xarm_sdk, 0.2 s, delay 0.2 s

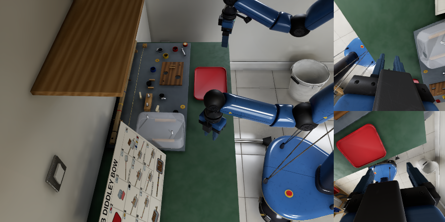R 594 -231 197, 0 0 -100, 0 -100 0, 94. L 551 291 128, 0 0 -100, 94 -35 0, 28. Base. Camera 459 917 1142, 24 -55 -80, -95 -31 -8
right.set_servo_cartesian([594.2, -231.0, 196.9, 180.0, 0.1, 0.0])
right.set_gripper_position(850)
left.set_servo_cartesian([550.6, 291.0, 127.9, -179.8, 0.0, 69.4])
left.set_gripper_position(254)
base.move(0.0, 0.0, 0.0)

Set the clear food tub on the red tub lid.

right.set_servo_cartesian([593.8, -231.1, 197.1, 180.0, 0.0, 0.0])
left.set_servo_cartesian([550.0, 291.0, 128.2, -179.8, 0.0, 69.4])
base.move(54.0, 2.0, 0.0)
